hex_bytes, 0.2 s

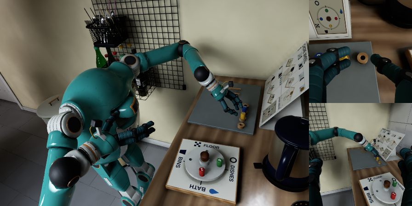R -136 423 499, 62 7 78, 78 -4 -62, 126, tips 0 -75 146, 12 74 147, -12 74 147. L 285 672 784, 61 69 -39, -54 0 -84, 34, tips 0 26 145, 12 -25 147, -12 -25 146. Base. Camera 777, -9 59 80, 99 15 0

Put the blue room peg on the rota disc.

8008008008008008000008008008008008008008008008007AD5B281C7CF8C181BBBE800800800800800800800800800800800800
